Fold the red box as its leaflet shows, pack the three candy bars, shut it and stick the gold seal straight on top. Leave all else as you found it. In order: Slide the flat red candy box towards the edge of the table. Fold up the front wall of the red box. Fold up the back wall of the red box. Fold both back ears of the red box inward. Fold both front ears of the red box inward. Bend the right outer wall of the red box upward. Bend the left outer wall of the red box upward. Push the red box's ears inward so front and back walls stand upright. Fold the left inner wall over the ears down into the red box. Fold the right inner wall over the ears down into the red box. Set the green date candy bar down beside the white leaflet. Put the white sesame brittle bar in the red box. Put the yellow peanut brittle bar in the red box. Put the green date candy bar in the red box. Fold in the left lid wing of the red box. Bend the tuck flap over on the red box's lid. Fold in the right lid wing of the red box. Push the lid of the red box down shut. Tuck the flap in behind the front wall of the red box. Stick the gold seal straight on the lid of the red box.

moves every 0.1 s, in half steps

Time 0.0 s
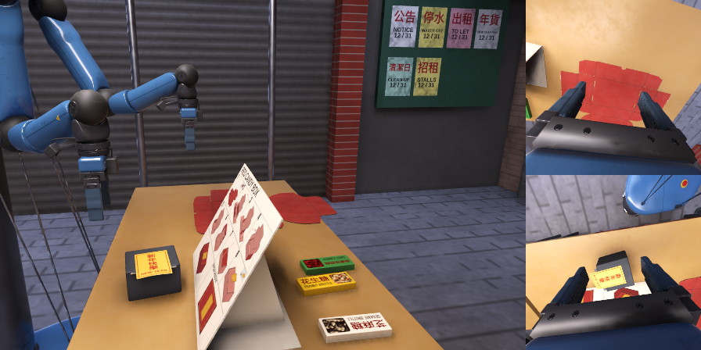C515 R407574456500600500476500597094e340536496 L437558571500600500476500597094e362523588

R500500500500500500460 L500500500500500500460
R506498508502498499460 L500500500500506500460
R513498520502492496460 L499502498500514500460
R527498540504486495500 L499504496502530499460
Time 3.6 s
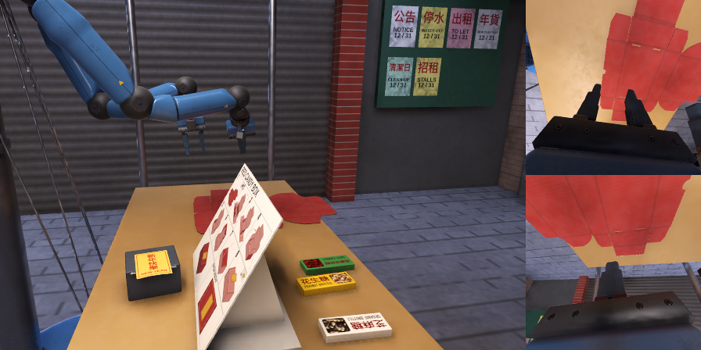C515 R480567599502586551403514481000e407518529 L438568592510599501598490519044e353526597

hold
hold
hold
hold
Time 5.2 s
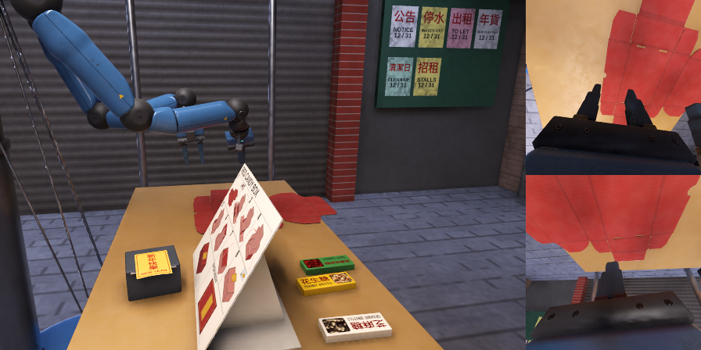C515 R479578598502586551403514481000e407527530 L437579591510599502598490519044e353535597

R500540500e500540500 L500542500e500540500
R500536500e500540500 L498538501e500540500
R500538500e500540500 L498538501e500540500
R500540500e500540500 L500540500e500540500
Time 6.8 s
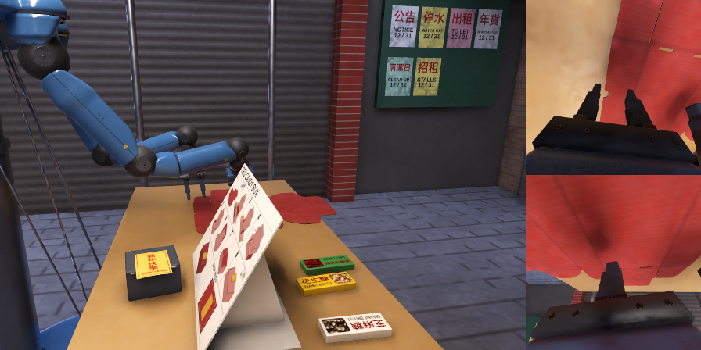C515 R479609598503586551403514481000e407562530 L437610591510599502598490519044e353570597

hold
hold
hold
hold
R498514501 L498512501
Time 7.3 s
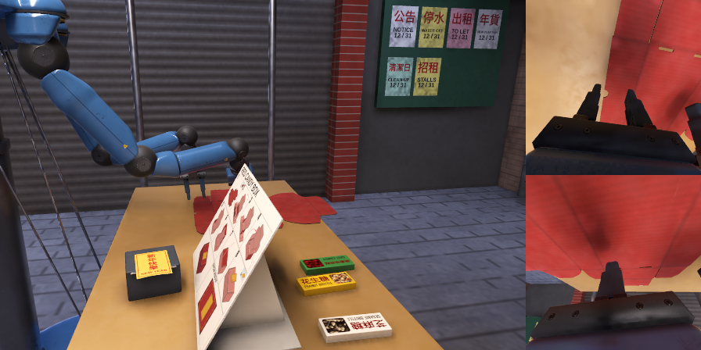C515 R479609598503586551403514481000e407561530 L437610591510599502598490519044e353569597

R495528503 L497524502
R495540503 L497536502
R495546503 L498542504500498500500
R495546503 L499540503
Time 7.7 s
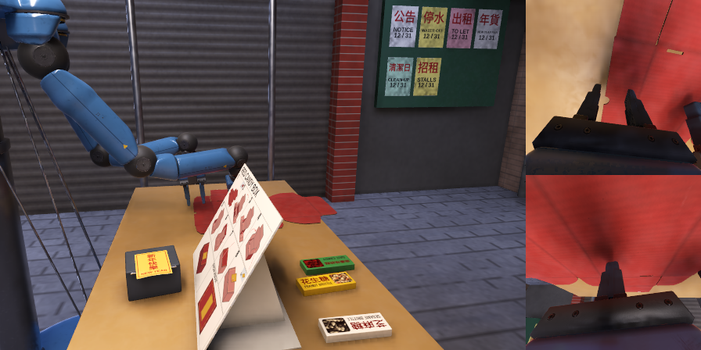C515 R478618599502586551403514481000e407561530 L436618592510599502598490520044e351570597

R497540502 L501534502
R498524501 L503522501
R499526498500498500500 L506514501
L515508504
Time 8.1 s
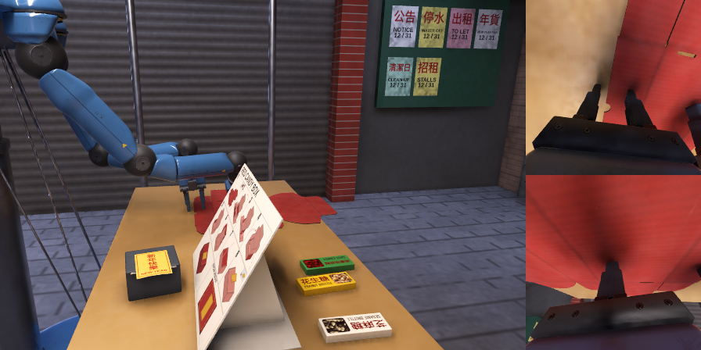C515 R478621599503585552403516481000e407561530 L436622592510599502597490520045e351570598

L523506506
L532506508
L533504507
L523500506
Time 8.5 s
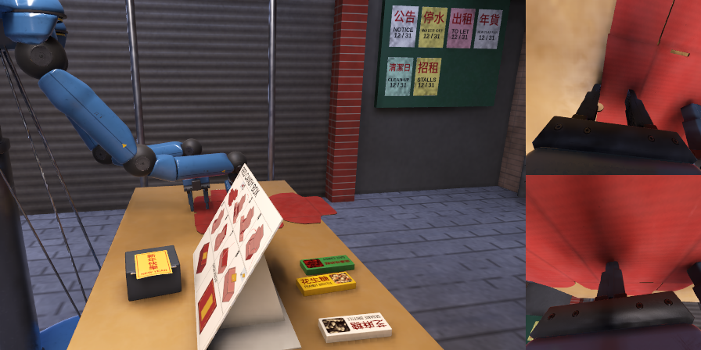C515 R478621599503585553403516481000e407561530 L439622593509600502598491520046e356568598

R497528499 L518496505
L517488503
L516482502
L517478503
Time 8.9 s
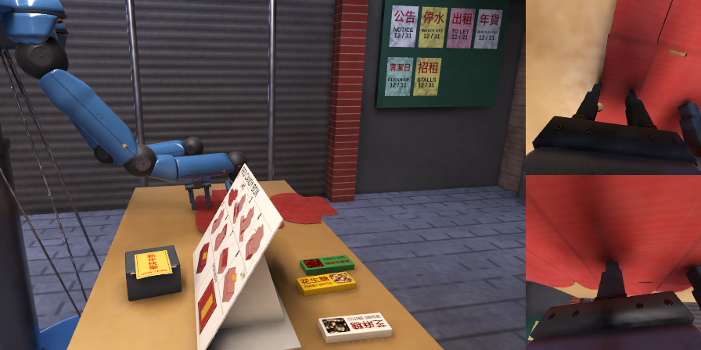C515 R478621599504585553403516481000e407561530 L440620593509600502598491520046e356568598

L518476502
L521474503
L522472504
L515478504
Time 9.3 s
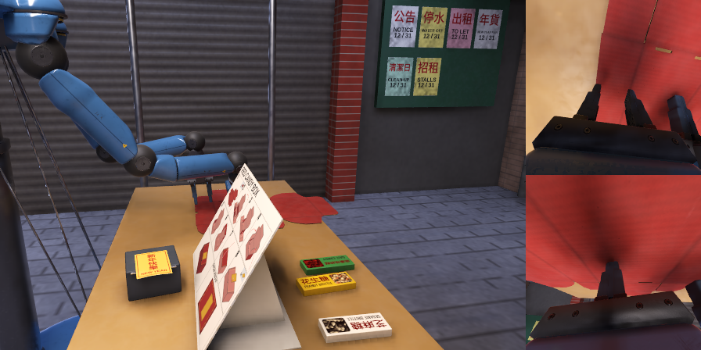C515 R478621599504585553403516481000e407561530 L443615593510599502597490520044e359566598

L511482502
L493492500
L476504497
L472522495
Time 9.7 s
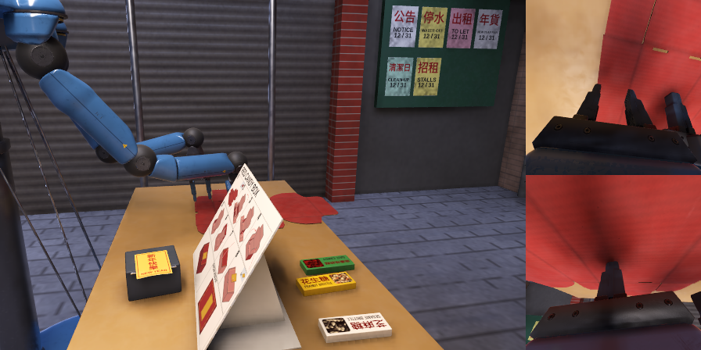C515 R478621599503585553403516481000e407561530 L441612593511599502597489520044e357567598

L479536495
L490544499
L501542502
L515528504
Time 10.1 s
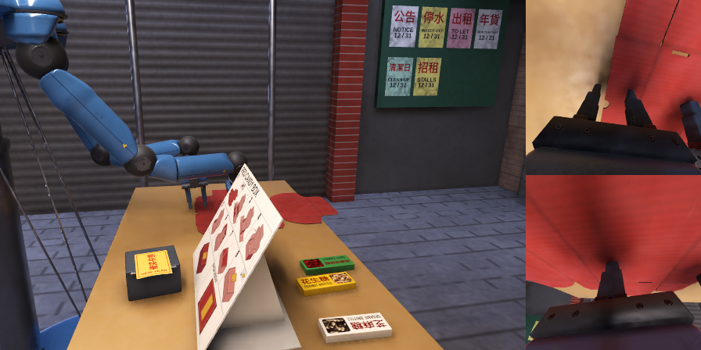C515 R478621599504585552403516481000e407561530 L438621592510599502597489520044e353569598

L523510506
L522496504
L515488504
L512482504496500501500
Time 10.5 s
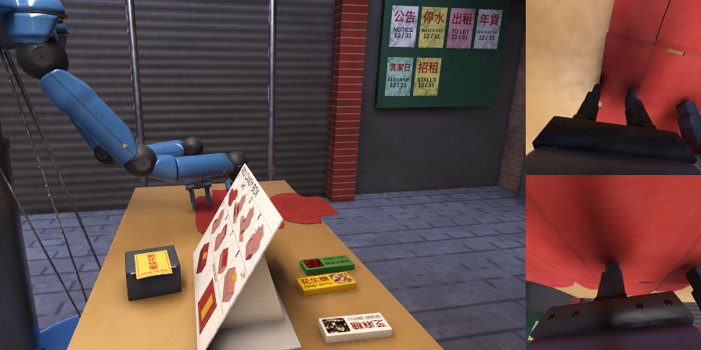C515 R478621599504585553403516481000e407561530 L441620593510599502597489520044e356568598

L512480504492500498500
L515478504489502498500
L516476506487502499500
L521476505486502497500
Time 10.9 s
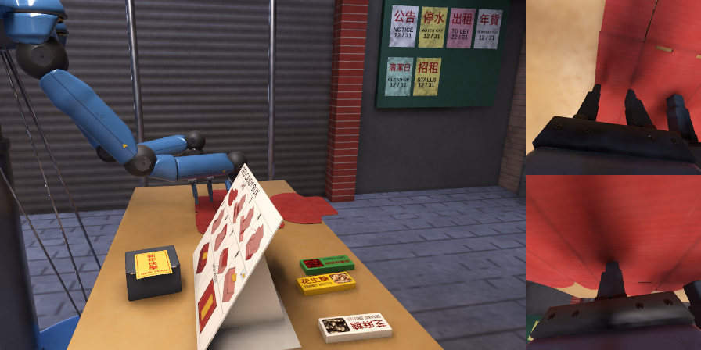C515 R478621599504585553403516481000e407561530 L444615594512599494597490520044e358567600

L525478505483502497500
L534482508481502496500
L541486511478502496500
L548490511475502495500
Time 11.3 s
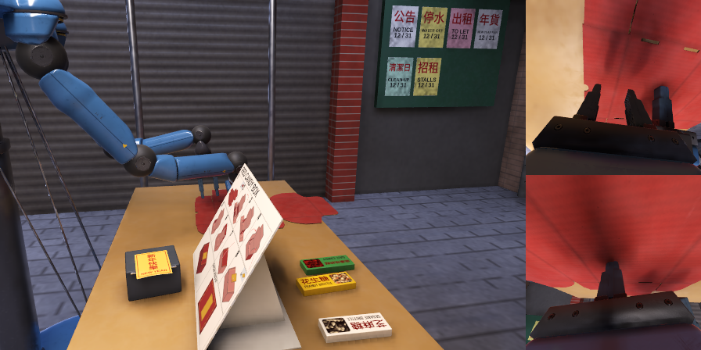C515 R478621599504585553403516481000e407561530 L450610595515597480597489520044e363564603

L554496512475502495482
L548504511484502498500
L540512509
L537520509
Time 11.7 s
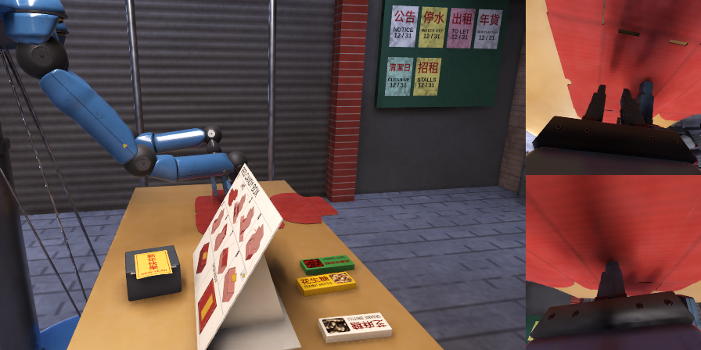C515 R478621599504585552403516481000e407561530 L460610597516593468598490520026e372557607

L537524509
L532526508
L523524506
L512516504
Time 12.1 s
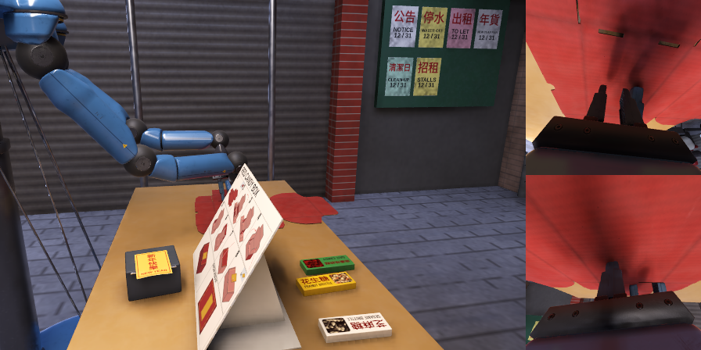C515 R478621599504585552403516481000e407561530 L466615598516594468598490520026e379550608

L504504502
L493490500
L481478496500500500518
L472474495507498500500
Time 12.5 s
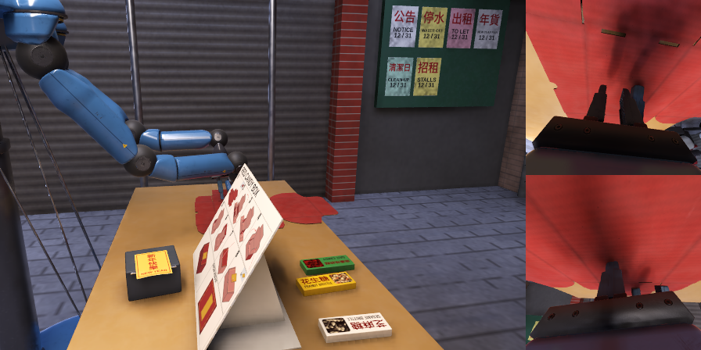C515 R478621599504585553403516481000e407561530 L464612598517594469597489520026e376553608

L467474493515498504500
L458476492521498505500
L453486491527498504500
L457520493537494494500
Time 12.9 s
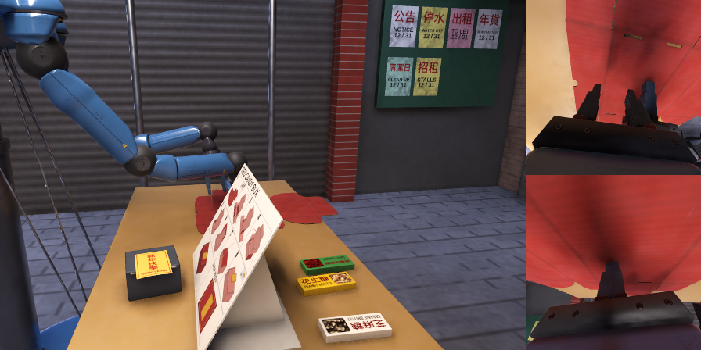C515 R478621599504585553403516481000e407561530 L454607596515598484597488520044e367561603

L469544494542492484500
L483534497527496487500
L498514501
hold
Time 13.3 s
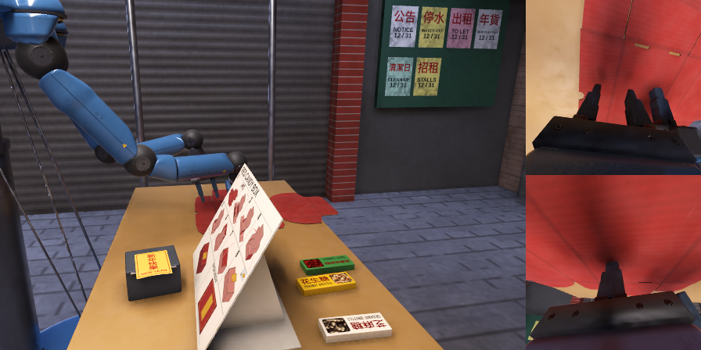C515 R478621599504585553403516481000e407561530 L449613595524597505595475520044e357567598

L504504502501500502500
hold
hold
hold
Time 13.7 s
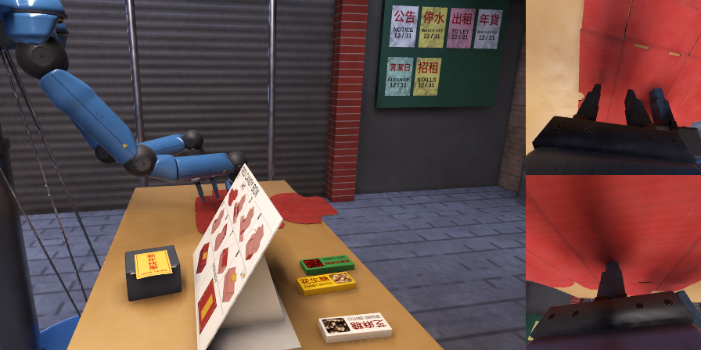C515 R478621599504585553403516481000e407561530 L449613595524597505595476519044e357567598

hold
L506504501
L507506503
hold
L505504504
hold
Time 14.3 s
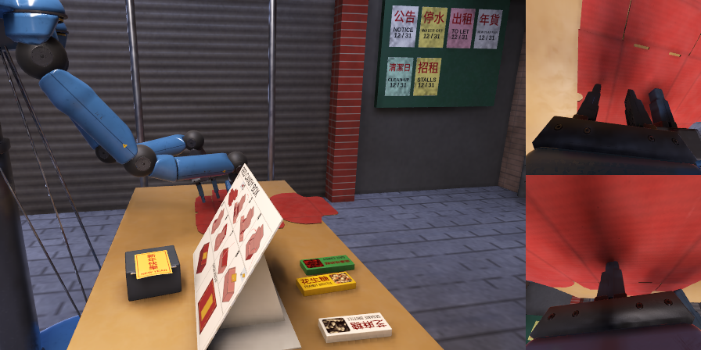C515 R478621599504585553403516481000e407561530 L450613595524597505595476519044e357567598

hold
R494512499
R494496499
R498462501
R503426501498500501540
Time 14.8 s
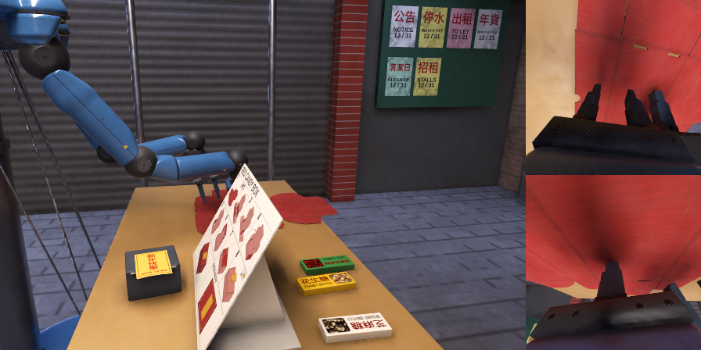C515 R478618599502586552403514480000e407562530 L451614595523597505595476519044e358567598

R509408489497500499540
R517410472494498499540
R531428450488496501540
R545450431484494501540
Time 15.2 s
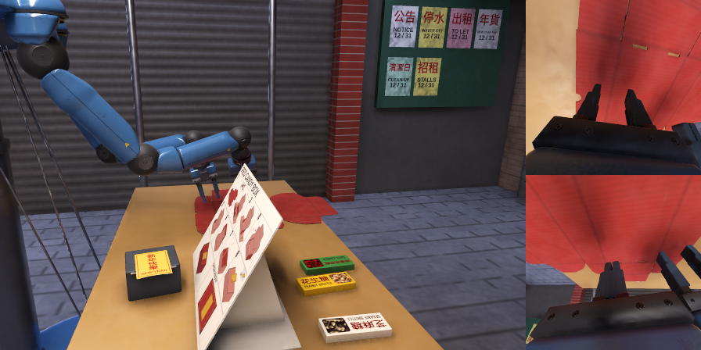C515 R482599593502588547403514478009e410559530 L450613595524597505595476519044e357567598

R555468413479492502540
R557480399477490501540
R561482394476490500540
R559482395476490500540
